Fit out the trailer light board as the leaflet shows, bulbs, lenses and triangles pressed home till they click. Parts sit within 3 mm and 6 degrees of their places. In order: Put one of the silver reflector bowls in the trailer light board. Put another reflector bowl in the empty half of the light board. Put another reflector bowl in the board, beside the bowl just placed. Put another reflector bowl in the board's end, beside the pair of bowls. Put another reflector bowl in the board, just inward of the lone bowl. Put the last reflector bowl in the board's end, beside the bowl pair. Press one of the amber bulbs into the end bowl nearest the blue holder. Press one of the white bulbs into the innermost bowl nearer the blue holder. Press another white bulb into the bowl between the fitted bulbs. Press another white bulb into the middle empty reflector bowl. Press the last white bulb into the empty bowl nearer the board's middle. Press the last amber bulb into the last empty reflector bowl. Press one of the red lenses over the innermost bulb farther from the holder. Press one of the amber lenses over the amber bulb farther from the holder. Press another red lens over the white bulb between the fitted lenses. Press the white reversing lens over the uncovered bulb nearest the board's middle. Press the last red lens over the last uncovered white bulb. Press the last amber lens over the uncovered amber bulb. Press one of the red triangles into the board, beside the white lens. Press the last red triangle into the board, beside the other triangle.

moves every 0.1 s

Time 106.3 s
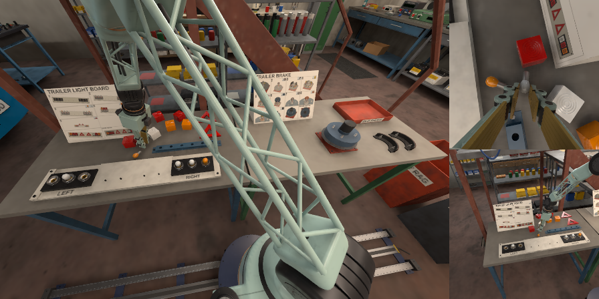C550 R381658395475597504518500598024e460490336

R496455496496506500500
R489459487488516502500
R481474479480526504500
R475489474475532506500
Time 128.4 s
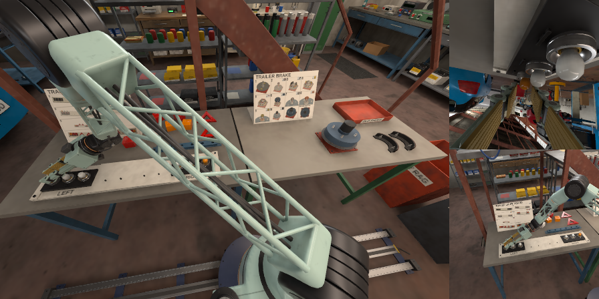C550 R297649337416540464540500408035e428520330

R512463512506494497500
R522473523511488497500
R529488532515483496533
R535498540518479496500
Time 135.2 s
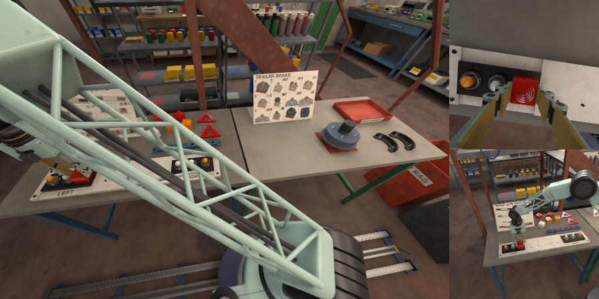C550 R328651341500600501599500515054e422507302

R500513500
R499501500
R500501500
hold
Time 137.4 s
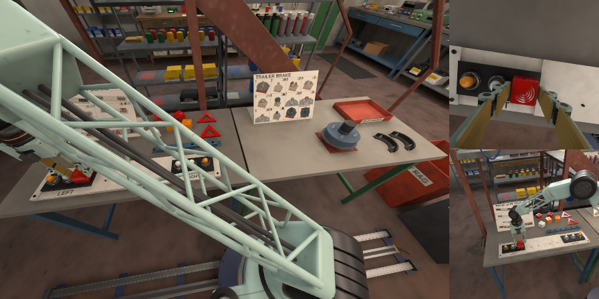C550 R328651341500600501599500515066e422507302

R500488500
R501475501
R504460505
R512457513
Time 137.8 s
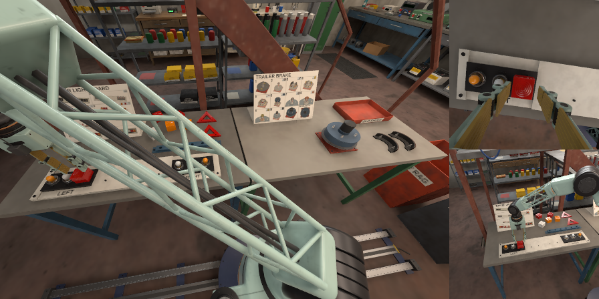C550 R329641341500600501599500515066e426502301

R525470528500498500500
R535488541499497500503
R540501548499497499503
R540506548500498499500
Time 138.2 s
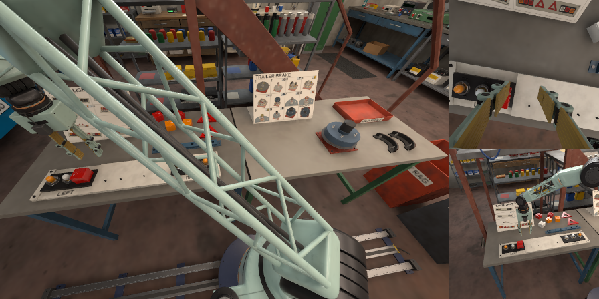C550 R344634359499600500598501519069e436494309

R540509547500498499500
R541509547500497499500
R540508547500497499500
R540508547501497499500
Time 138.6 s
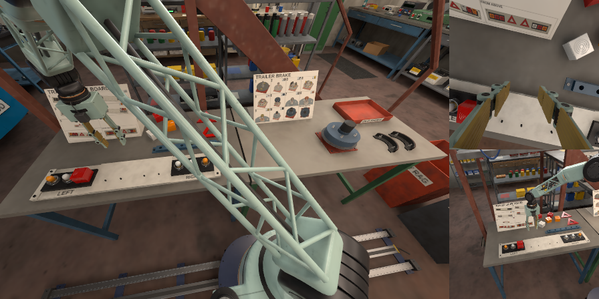C550 R361638380499600499597501523069e445493321

R541508548501497499500
R541508547501498499500
R540508547501498499500
R540508547501497499500
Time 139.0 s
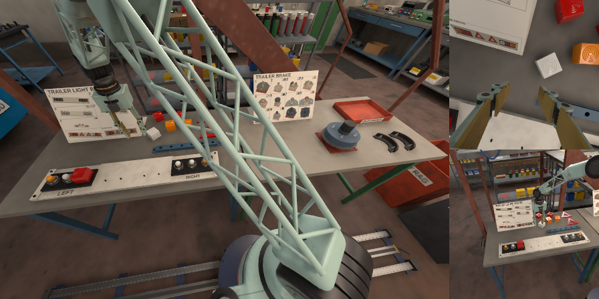C550 R379641400499600499596501527069e453493333

R541508547501497499500
R541509547501497499500
R540509547501497499500
R539509547502498499500
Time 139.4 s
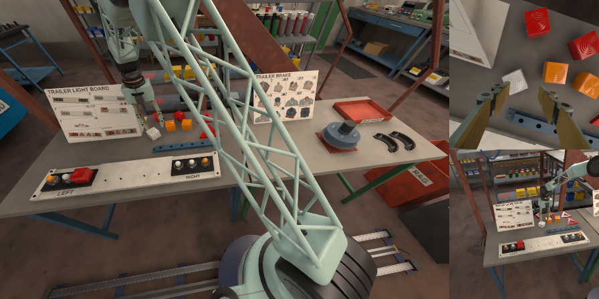C550 R396645421499600499595501532069e462496345

R538508544502498499500
R533507538501498499500
R523505527
R513503515502499499500
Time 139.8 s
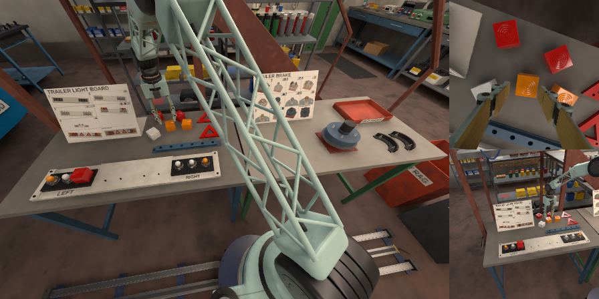C550 R409648435500600498594501534069e469500355

R505500506
hold
hold
R499500499
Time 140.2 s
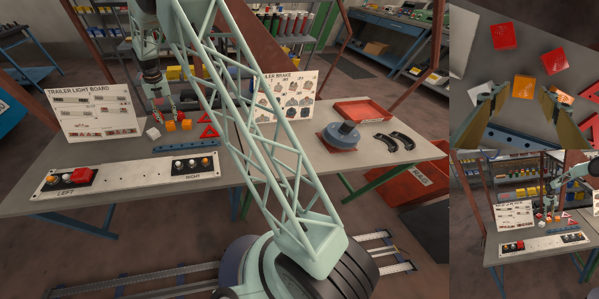C550 R410648436500600500594500534069e470500356

R499500499500500500500
R500501499
R500507500
R500516499
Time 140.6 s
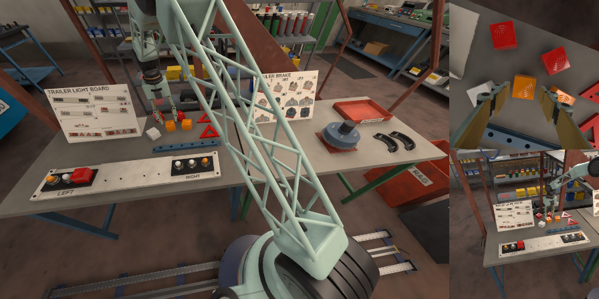C550 R409650436500600500594500534069e469501356

R500522499
R500521499
R500515500
R500508500500501500477
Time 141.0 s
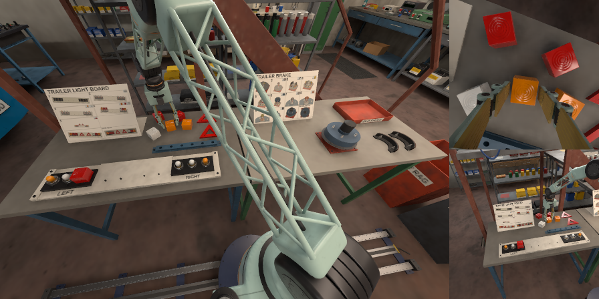C550 R410657435500600500594500534069e467505358

hold
R499501501500500501500
hold
hold
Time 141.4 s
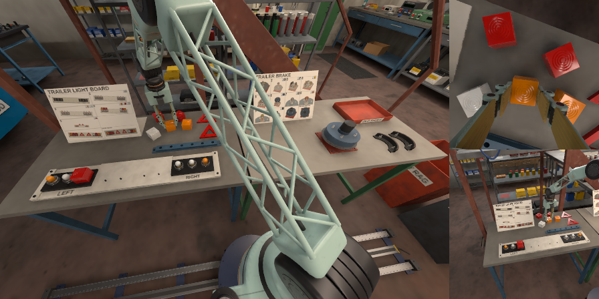C550 R409658435500600500594500534054e467505359

hold
hold
R500493500
R499483499
R495467495
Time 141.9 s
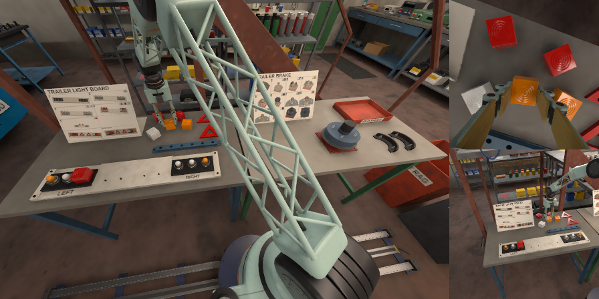C550 R409653435499600500594501534054e468503357

R488459489
R474468477500501499500
R461483467499502499500
R454495461499503498500
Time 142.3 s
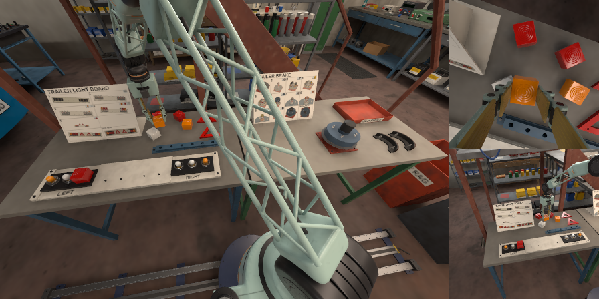C550 R397641424500600500595500532054e465496349

R454495459499503499500
R453496459500502501500
R454496460499502501500
R454496460499502501500
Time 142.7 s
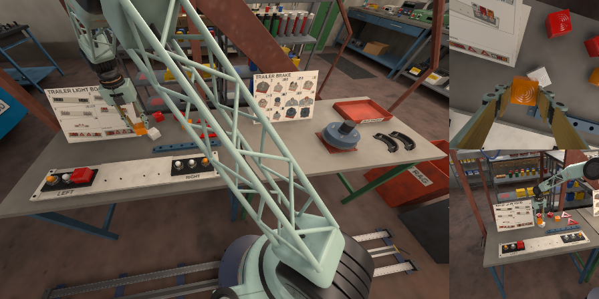C550 R379640409501600501596499528054e454497339

R454496460499502501500
R454496460499502501500
R454496460499502501500
R454497460499502501500
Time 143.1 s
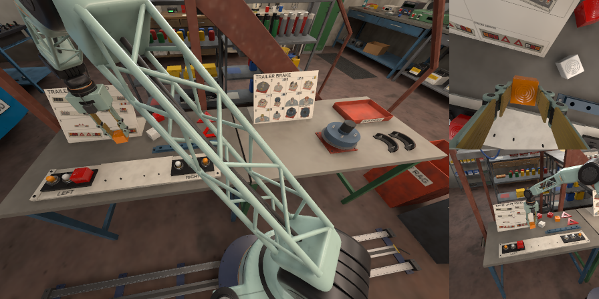C550 R356638389501600500597499525054e443500329

R454496460499502502500
R454496460499502502500
R453496460500503501500
R453497460500503501500
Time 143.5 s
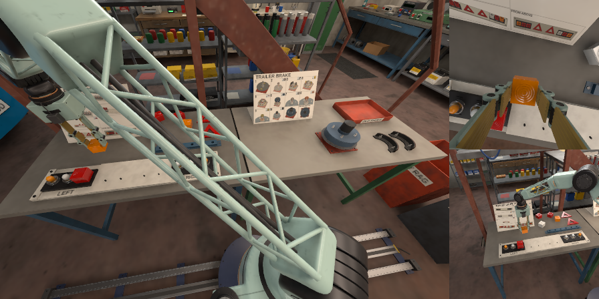C550 R336636372501600500598499521054e432505319

R454496460500502501500
R454496461499502502500
R453496460499502502500
R454497460499502501500
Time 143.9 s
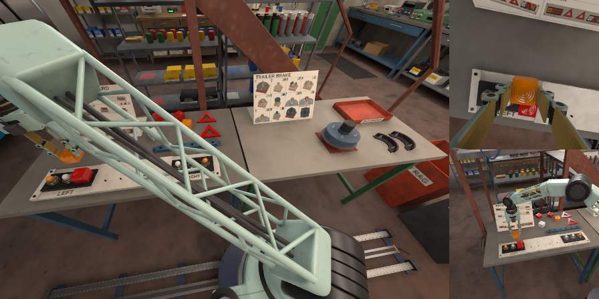C550 R319634357501600500598499518054e421514310

R453497460500502501500
R453499461500502501500
R456504462500502502500
R468522472499502502500
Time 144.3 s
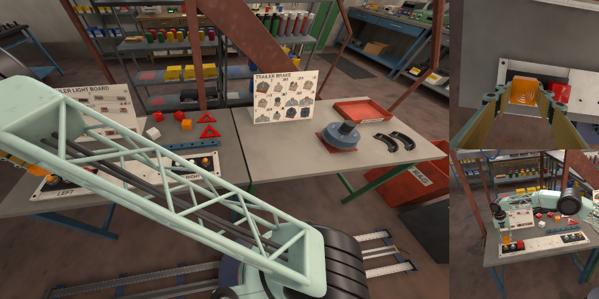C550 R299633340501600500599499515054e408529301

R481537484
R491537495499500502500
R498524499
R501510502
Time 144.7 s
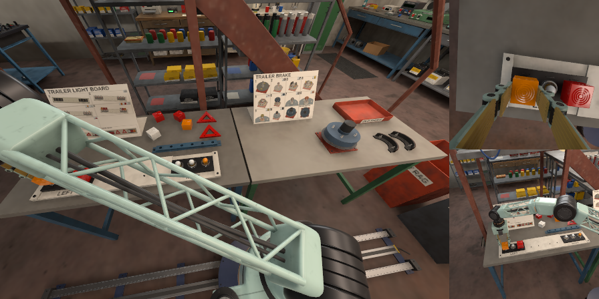C550 R294647335500600500599500514054e403538299

hold
R500500501
hold
hold
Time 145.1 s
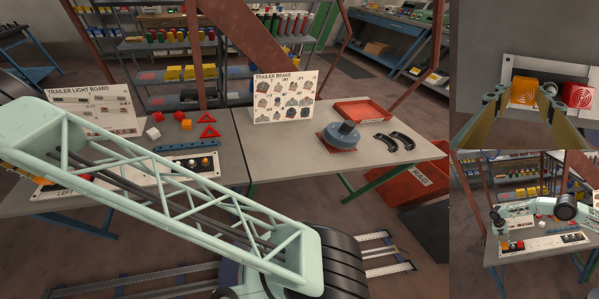C550 R294647336500600500599500514054e404537300

R500501500
R500502500
R500503500
R500504500
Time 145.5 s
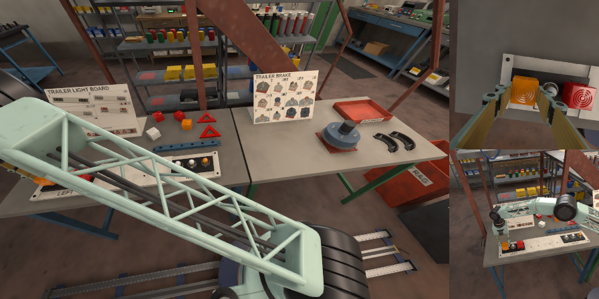C550 R294648336500600500599500514054e404538300

R500505500
R500506500
R500505500
R500505500
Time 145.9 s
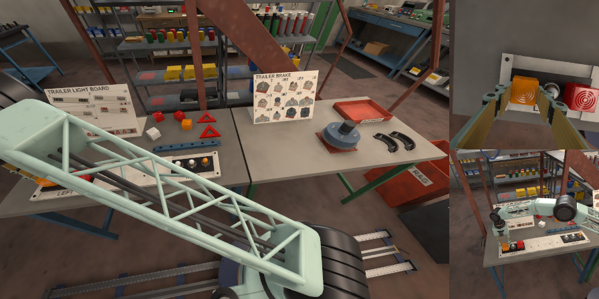C550 R294651336500600500599500514054e403539300

R500504500
R500505500
R500506500
R500508500
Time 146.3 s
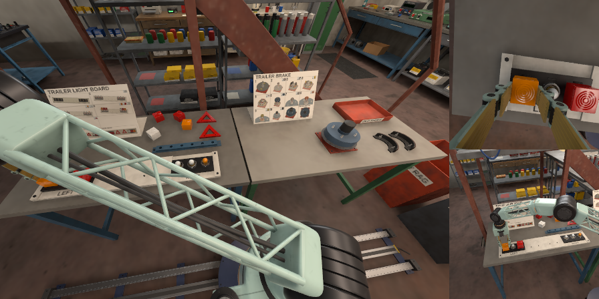C550 R294651336500600500599500514054e403539300

R500511500
R500513500
R500515500
R499501500
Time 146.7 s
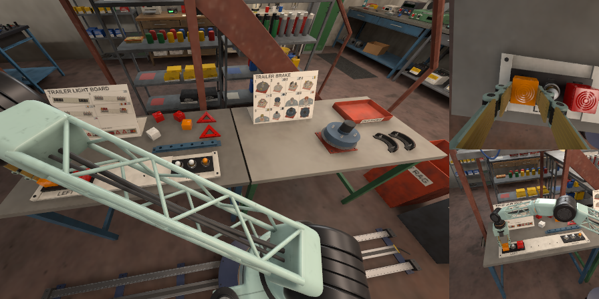C550 R294652336500600500599500514054e403540300

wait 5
R499499500
R499498500
hold
hold
R500500500
hold
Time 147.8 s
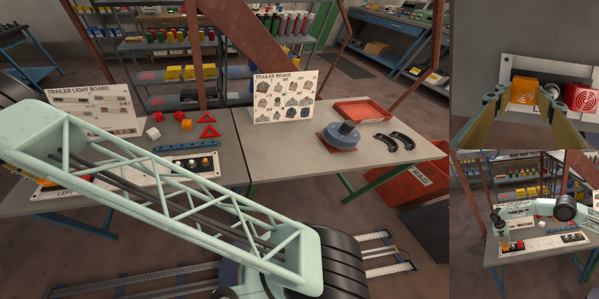C550 R294651336500600500599500514054e403539300

hold
hold
R500500500500500500511
hold
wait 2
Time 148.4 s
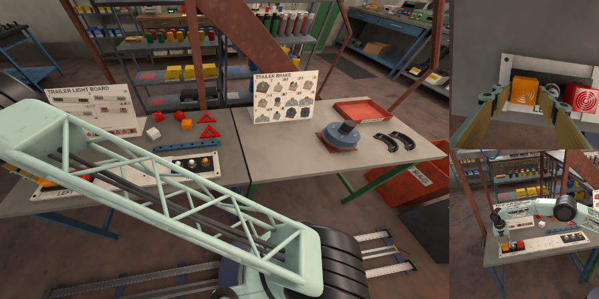C550 R294651336500600500599500514066e403539300

hold
hold
R500497500
R500488500
R500475500
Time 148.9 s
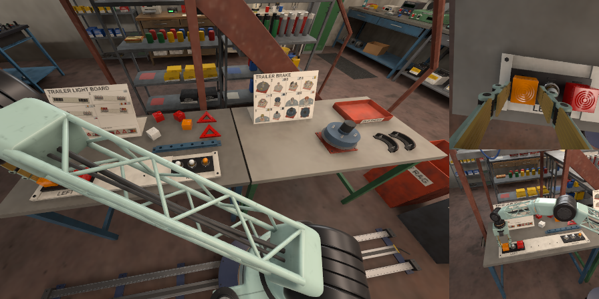C550 R294649336500600500599500514066e404538300

R501459499
R508456500500500499500
R524467500500499499500
R538484500500498499503
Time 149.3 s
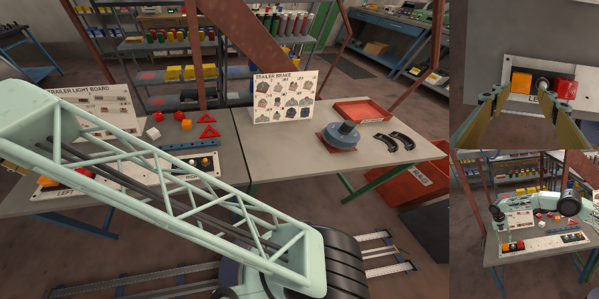C550 R299634336500600500599500515066e409526299

R549493500500497499500
R553498500499497499500
R558503502499497499500
R561503503500496499500
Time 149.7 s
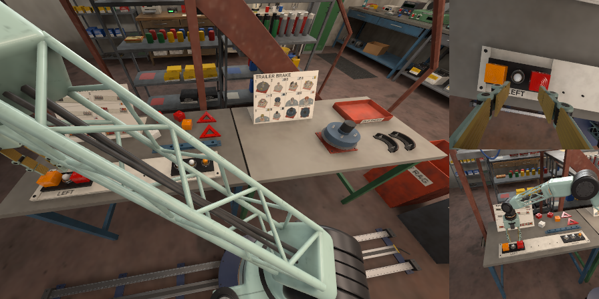C550 R321633336499600500598501519069e424503298

R563503505500496498500
R562503507499496497500
R561505512499496497500
R560505514499496497500
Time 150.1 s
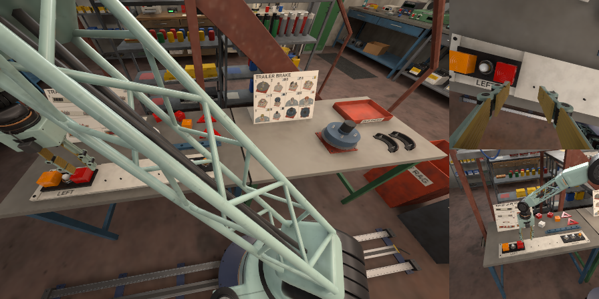C550 R348635339498600501597502525069e440486299

R560505518499495497500
R558505523500495497500
R555505529500495498500
R552506534500495498500
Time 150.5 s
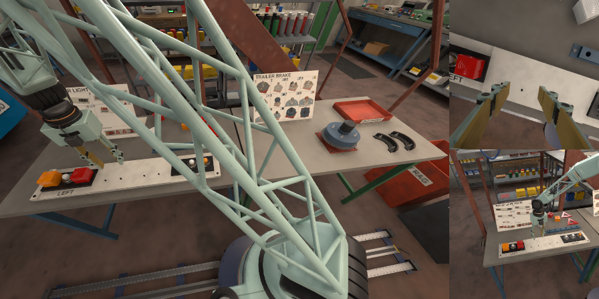C550 R373637348498600500595502532069e454476304

R547507541500494497500
R541507546500494497500
R534508552500494498500
R528507556501495498500
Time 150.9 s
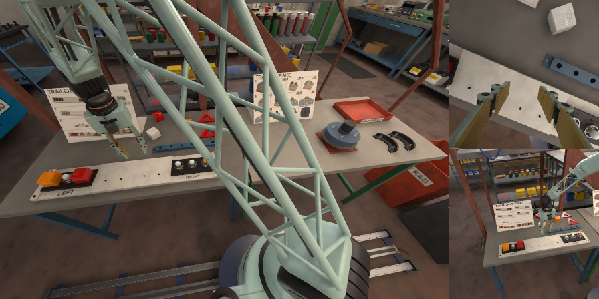C550 R391640367499600499591502541069e462476316

R520507560501495498500
R513507562501495498500
R506507563501495499500
R501507563502495499500
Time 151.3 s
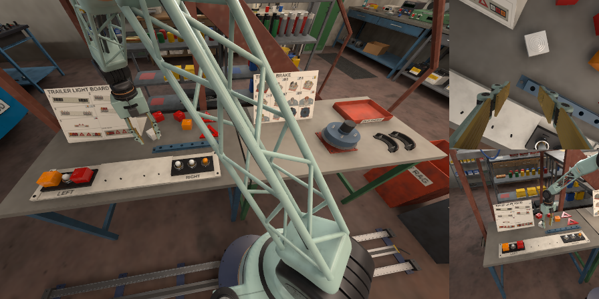C550 R397642389500600498588501547069e464484331

R496506564503495500500
R492506563503496500500
R489506562502496500500
R486506563502496500500
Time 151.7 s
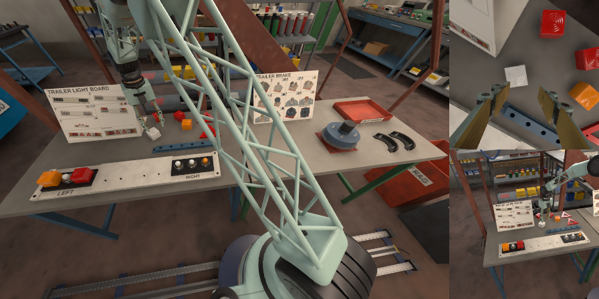C550 R395645419501600498584500554069e462498347

R483506562503496501500
R481505561503497501500
R480506559503497501500
R481507556503497501500
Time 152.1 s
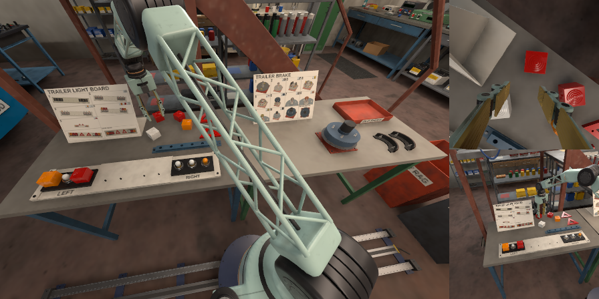C550 R388646445502600498581500558069e457519362

R485505544
R488503529503499502500
R493502515
hold
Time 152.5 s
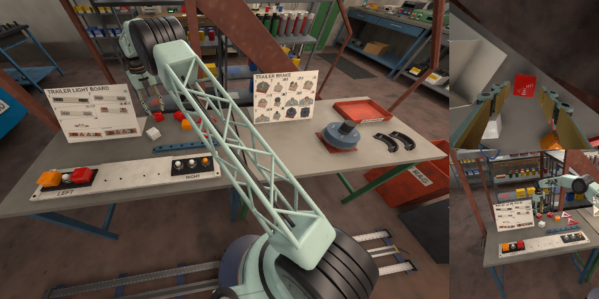C550 R383648459501600499580500560069e454535370

hold
hold
R499508500501499500500
R499517500501498500500
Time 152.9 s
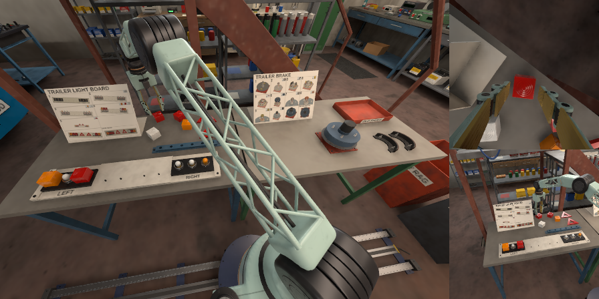C550 R383649459500600500580500561069e454534369

R499522500
R499518500
R500513500
R500507500501500501477
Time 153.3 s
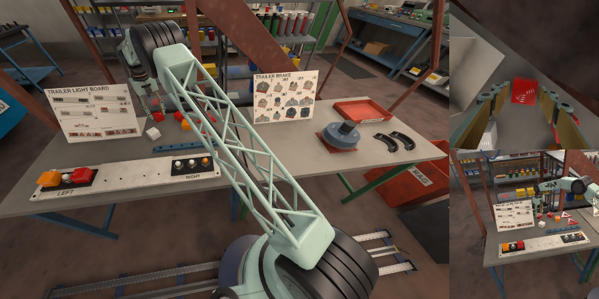C550 R383657459500600501579499562069e453537370

R500502500
R500500500500500500500
hold
hold
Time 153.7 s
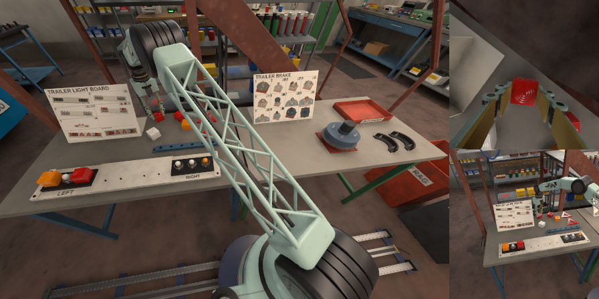C550 R383657459500600501579499562055e453537370

hold
hold
R500492499
R501482497
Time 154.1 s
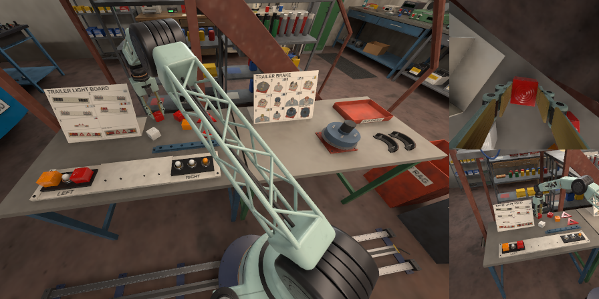C550 R383655458500600501579499562054e454536370

R503466487500498500500
R506459475500496500500
R511466460500494500500
R513480449499492499500
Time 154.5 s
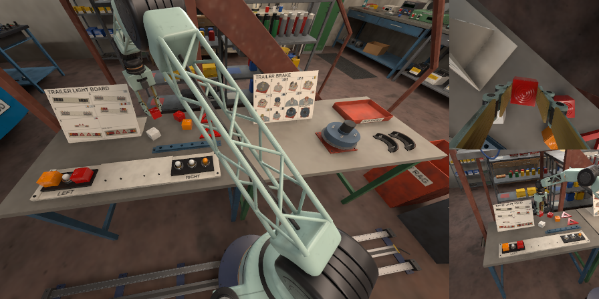C550 R386642446498600503574499567054e458517361

R514490442498491499500
R513490439498491498500
R510491437498490498500
R506492436498489498500
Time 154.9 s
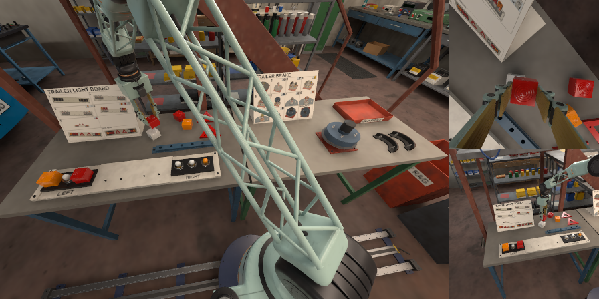C550 R391638423498600504565499576054e462495344

R502492436497488498500
R497492437497488498500
R491492438497487499500
R485491438497487499500
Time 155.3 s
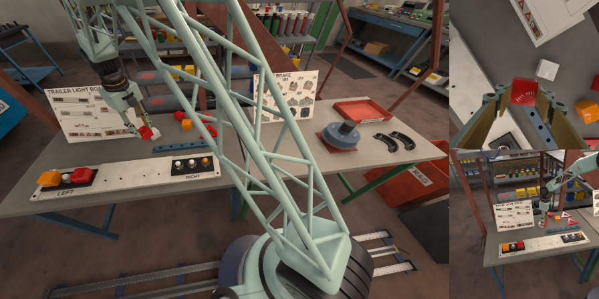C550 R389634392498600503548498588054e463482328

R478490440498487499500
R471491443498486499500
R465492447498486499500
R459492451498486499500
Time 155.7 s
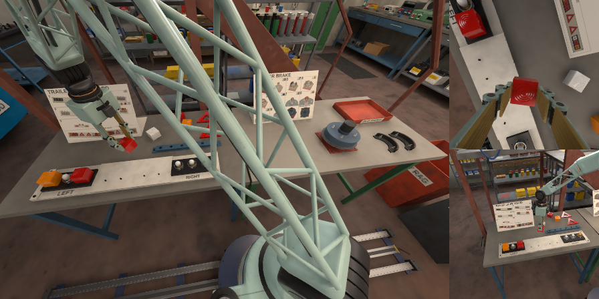C550 R377630368499600503529498596054e459477314

R453491456498487500500
R448492461498487501500
R445492466498488501500
R442493470499488501500
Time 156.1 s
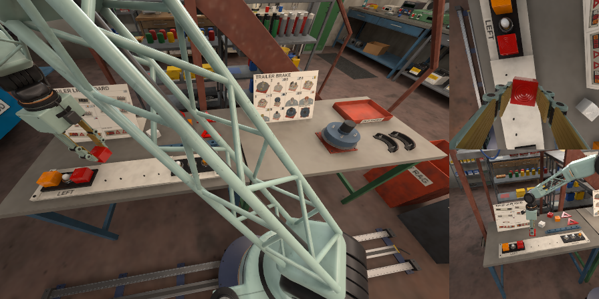C550 R355626352500600501511499599054e448481305

R439494475499489502500
R438494478499489502500
R437494481499490502500
R437496483500490502500
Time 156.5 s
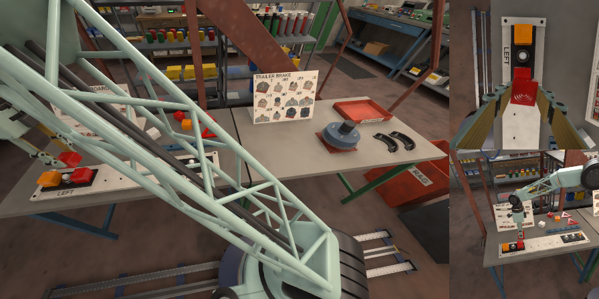C550 R329623342501600500495500600054e433494301

R440509487500491503500
R447525489500492503500
R465543494500495503500
R484552497
